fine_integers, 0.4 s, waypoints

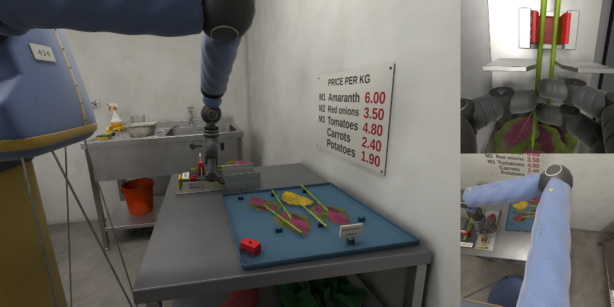R 563 185 36, -7 6 -100, -5 100 7, 0, tips 0 -12 158, 15 10 159, -15 9 160. Base. Camera 614 -782 368, 3 97 -23, 100 -4 -6
56318,18540,3578,764,-30698,-978,0,0,-1150,15833,1517,975,15942,-1517,884,15981,0,0,0

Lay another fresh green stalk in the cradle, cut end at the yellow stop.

56249,18539,3592,773,-30694,-978,2263,0,-2358,15833,1517,2228,15940,-1517,2233,15978,2,-4,1
